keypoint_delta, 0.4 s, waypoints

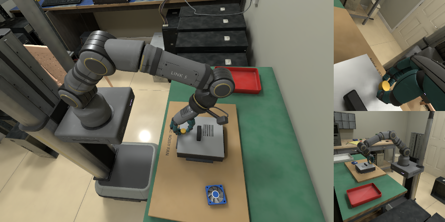R 2 499 295, 0 100 0, -99 0 -13, 18, tips 13 23 104, 20 55 105, 5 54 105. Base. Camera 574, -9 79 61, 99 11 0

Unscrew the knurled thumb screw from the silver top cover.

R500500500494501504505501497t500500500i500494500m501499500 B500500500
